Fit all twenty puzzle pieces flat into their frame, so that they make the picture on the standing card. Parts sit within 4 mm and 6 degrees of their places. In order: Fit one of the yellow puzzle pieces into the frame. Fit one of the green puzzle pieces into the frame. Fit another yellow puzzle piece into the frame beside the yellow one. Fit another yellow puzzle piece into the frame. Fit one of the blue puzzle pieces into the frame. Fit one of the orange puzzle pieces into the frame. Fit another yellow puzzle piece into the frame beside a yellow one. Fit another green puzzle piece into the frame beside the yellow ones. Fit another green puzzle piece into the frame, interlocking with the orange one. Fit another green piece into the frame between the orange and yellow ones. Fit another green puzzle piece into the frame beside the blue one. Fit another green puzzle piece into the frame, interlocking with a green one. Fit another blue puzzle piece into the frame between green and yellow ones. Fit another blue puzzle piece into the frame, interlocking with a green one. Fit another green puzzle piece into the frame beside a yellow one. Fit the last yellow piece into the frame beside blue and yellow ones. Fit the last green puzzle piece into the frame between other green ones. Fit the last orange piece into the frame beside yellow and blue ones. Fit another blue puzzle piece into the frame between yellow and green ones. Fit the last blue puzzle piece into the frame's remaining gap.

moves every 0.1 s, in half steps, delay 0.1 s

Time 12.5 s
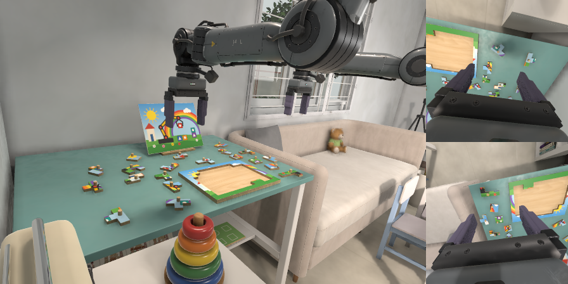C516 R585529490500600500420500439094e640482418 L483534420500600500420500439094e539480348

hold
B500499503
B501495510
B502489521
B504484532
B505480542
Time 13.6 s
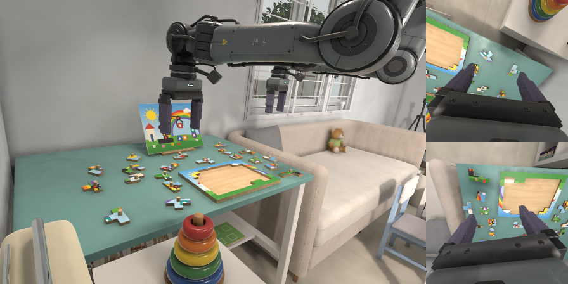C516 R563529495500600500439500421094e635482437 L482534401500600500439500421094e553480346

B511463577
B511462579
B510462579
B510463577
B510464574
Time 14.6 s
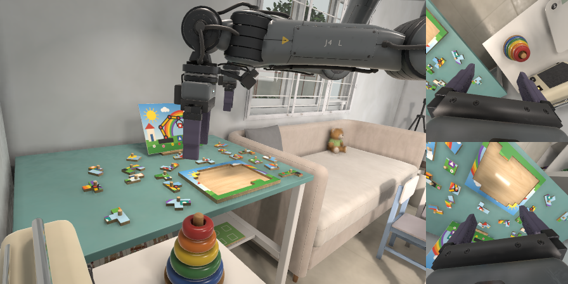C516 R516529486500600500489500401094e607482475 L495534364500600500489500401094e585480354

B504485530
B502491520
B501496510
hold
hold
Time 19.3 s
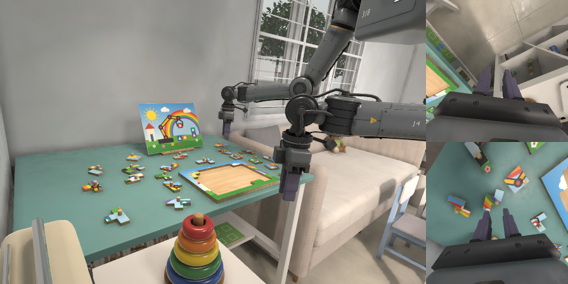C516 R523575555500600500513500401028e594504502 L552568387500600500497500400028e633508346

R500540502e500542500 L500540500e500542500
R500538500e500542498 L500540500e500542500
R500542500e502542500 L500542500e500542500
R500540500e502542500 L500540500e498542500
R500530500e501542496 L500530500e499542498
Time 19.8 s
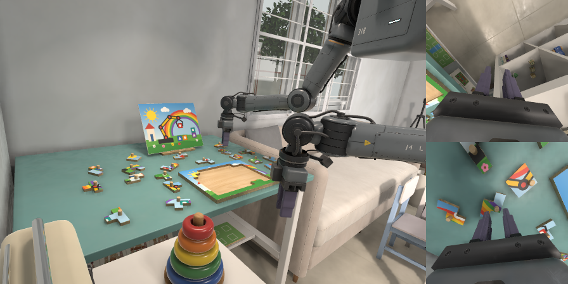C516 R523587555500600500513500401028e594516502 L552580387500600500497500400028e633519346

R500516500e501530496 L500516500e499528498
L500506500
hold
hold
hold
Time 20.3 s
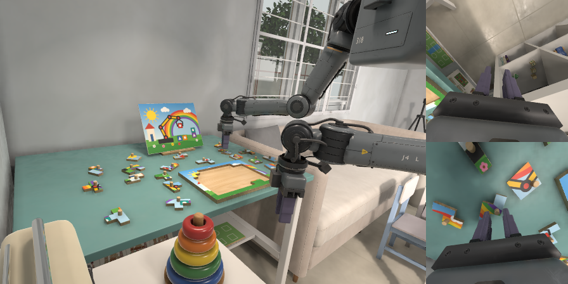C516 R523589555500600500513500401028e594522501 L552583387500600500497500400028e633525345

R500518500500500500472
R498534500
R500528500
R500512500
hold
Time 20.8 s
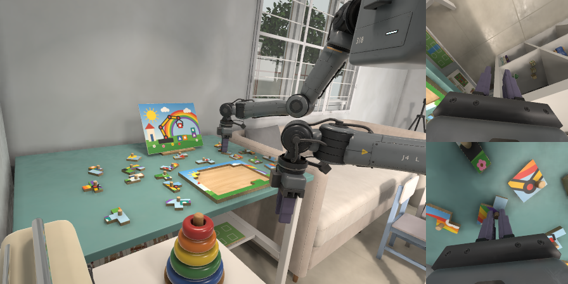C516 R523594555500600500513500401011e594521503 L552583387500600500497500400028e633525345

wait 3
R500496498
R500486498
R503470497
R504456491500504500500
R510458465500510500500
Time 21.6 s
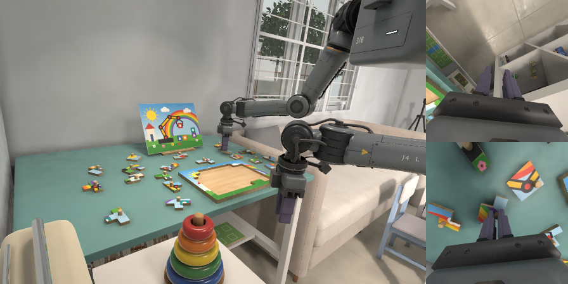C516 R523591554500600500513500401011e594522501 L552583387500600500497500400028e633525345

R517466438500518500500
R524482415500524500500
R526494405498526500500
R529500402498526500500
R529500404500528500500
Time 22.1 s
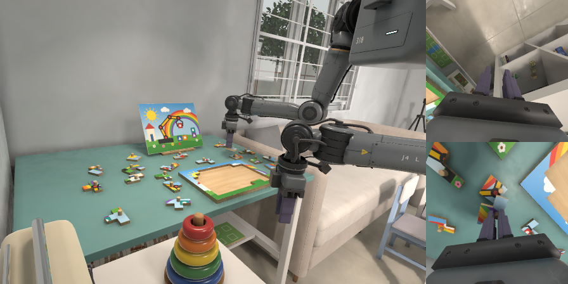C516 R528583537500600500495500400011e604527488 L552583387500600500497500400028e633525345

R527502402500528498500
R527502402499528498500
R527502404498528500500
R528506408500526500500
R524514423500522500500
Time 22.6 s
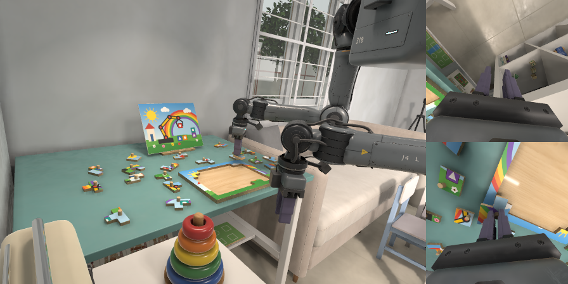C516 R535583510500600500469500405011e620528479 L552583387500600500497500400028e633525345

R517522444498516500500
R507524469498508501500
R501522488
R500514498500502500500
R500506500
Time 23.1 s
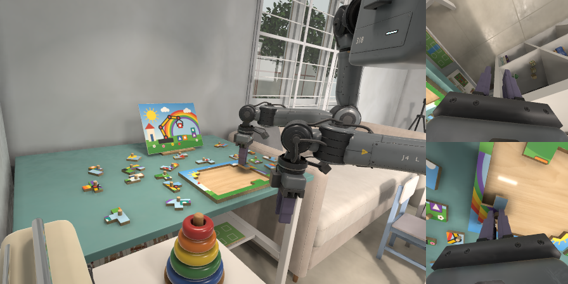C516 R539589497500600500457499410011e628527477 L552583387500600500497500400028e633525345

hold
hold
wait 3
R500504502
R500510502
R500512500
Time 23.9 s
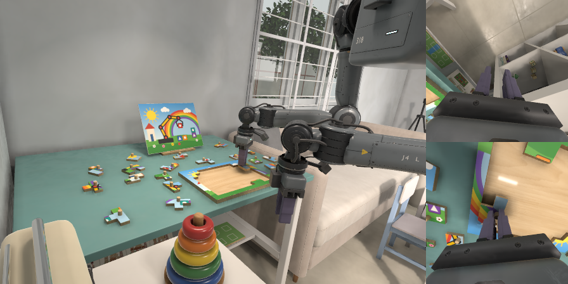C516 R539590497500600500457500410011e627527478 L552583387500600500497500400028e633525345

R500514500
R500512500
R500508500
R500504500
hold
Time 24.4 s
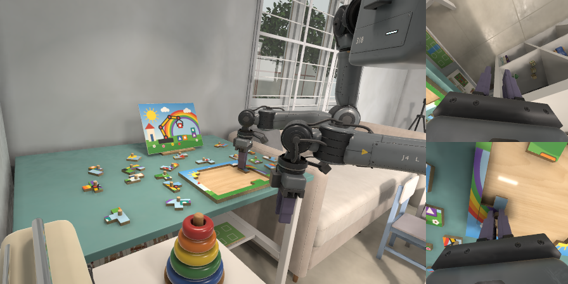C516 R539593497500600500457500410011e627527477 L552583387500600500497500400028e633525345

hold
R500502500500500500517
hold
hold
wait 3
R500496500
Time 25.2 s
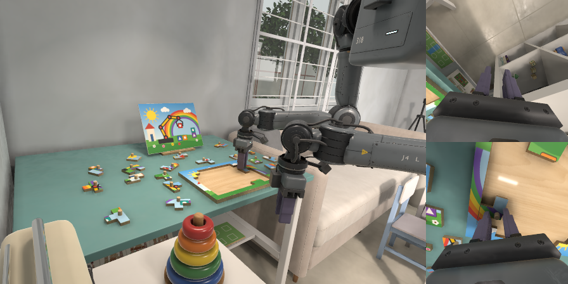C516 R539593497500600500457500410028e627528477 L552583387500600500497500400028e633525345

R500488500
R503478505500498500500
R508468516
R521466534500496500500
R534474555500494500500
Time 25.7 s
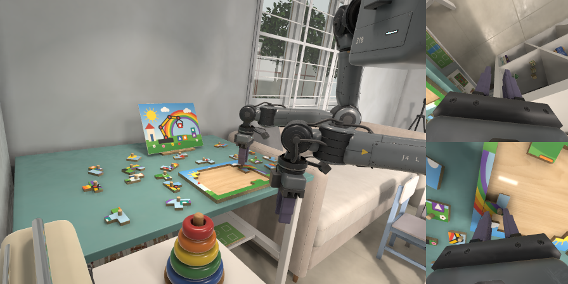C516 R541587500500600500458500409028e628527477 L552583387500600500497500400028e633525345

R543486570500492500500
R547494579500490500500
R548498583500490500500
R550500586500490500500
R547506581502490499500
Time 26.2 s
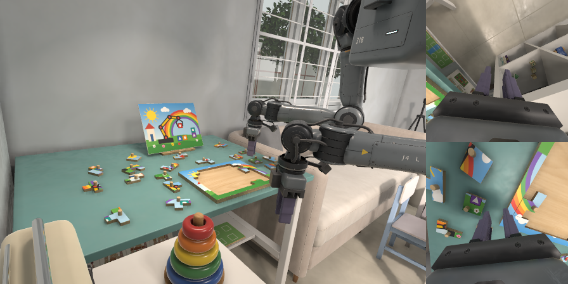C516 R553585520499600499466499406028e629527471 L552583387500600500497500400028e633525346

R541516569502492499500
R531524552502494500500
R518526529500496500500
R507520512
R503510507
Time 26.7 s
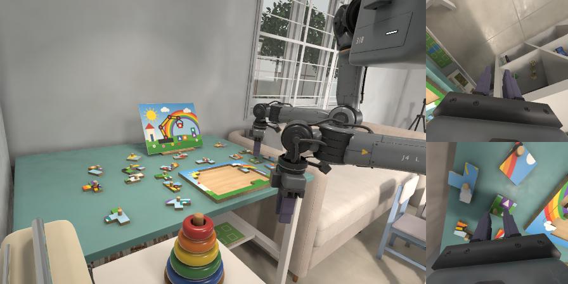C516 R561590534500600499471499404028e625527471 L552583387500600500497500400028e633525346

hold
hold
hold
R498514500500500500472
R500526500
